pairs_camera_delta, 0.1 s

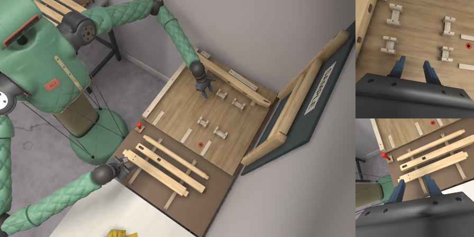R -251 230 1242, 34 -6 94, 73 65 -22, 52. L 197 -162 1558, 39 61 69, -60 74 -31, 48. Base. Camera 1525, 4 -37 -93

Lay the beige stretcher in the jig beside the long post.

R: position x=+0 y=+0 z=+0 | L: position x=-25 y=+45 z=-20 rotation rx=-0.3 ry=-0.6 rz=-0.3 | base forward=+0 left=+0 turn_left=+0.0
